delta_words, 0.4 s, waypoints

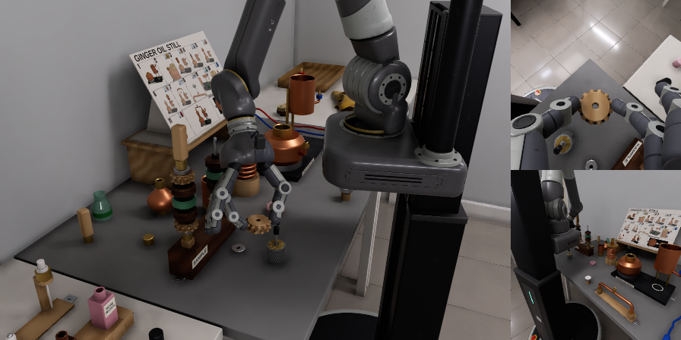R 3 508 807, 17 82 -55, -95 -1 -30, 45, tips 0 -36 176, 30 94 176, 0 32 178, -30 95 176. Base. Camera 1477, 0 44 90, 100 0 0

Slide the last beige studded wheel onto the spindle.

R right 9 up 115 away 87 cw 6 close 14t500512497i500500500m500482495r500500500 B500500500
